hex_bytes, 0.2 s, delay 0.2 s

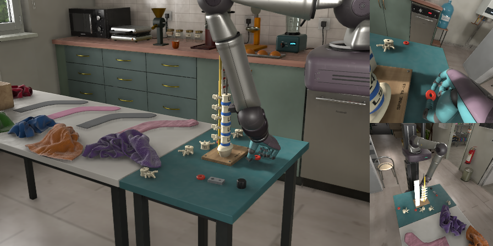R 230 552 1268, -19 94 27, 82 0 58, 11, tips 17 27 107, 18 64 108, 7 44 66, -10 41 59, -21 41 54. Base. Camera 561, 0 32 95, 100 1 0

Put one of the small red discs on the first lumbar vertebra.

8FD7C25C97ED80180BEA6800800800800800800800800800800800800800800800800800800
